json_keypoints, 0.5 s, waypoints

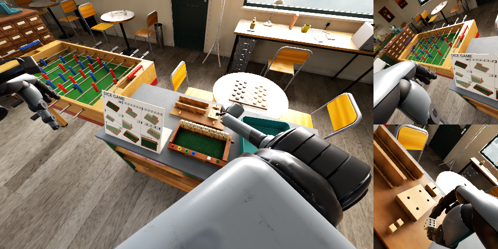R 463 -580 63, 3 -1 -100, 79 -62 3, 3, tips 16 32 123, 25 60 124, 6 44 64, -13 42 58. L 517 123 522, 0 0 -100, -100 0 0, 96, tips 17 13 122, 29 -106 123, 6 -107 125, -18 -107 121. Base. Head -34 54. Camera 112 -41 791, 49 -33 -81, -56 -83 0
{"right": {"points": [458.9, -578.3, 182.4, 453.5, -572.8, 62.1, 471.9, -587.2, 62.9], "thumb": [15.6, 32.0, 122.9], "index": [24.7, 60.0, 124.3], "middle": [5.6, 43.8, 64.3], "ring": [-13.4, 41.6, 57.7]}, "left": {"points": [517.2, 122.7, 641.6, 459.0, 122.7, 521.6, 575.0, 122.7, 521.5], "thumb": [16.9, 12.7, 122.0], "index": [29.1, -106.0, 123.5], "middle": [5.6, -106.9, 124.6], "ring": [-18.0, -107.0, 121.0]}, "base": [0.0, 0.0, 0.000], "head": [-0.594, 0.943]}

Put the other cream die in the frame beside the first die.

{"right": {"points": [388.6, -515.7, 236.9, 385.5, -501.4, 117.4, 398.8, -516.3, 116.9], "thumb": [18.3, 43.3, 119.9], "index": [23.7, 49.1, 120.3], "middle": [5.6, 44.6, 63.1], "ring": [-13.3, 41.4, 57.8]}, "left": {"points": [516.0, 123.1, 642.0, 458.0, 123.1, 522.0, 574.0, 123.2, 522.0]}}
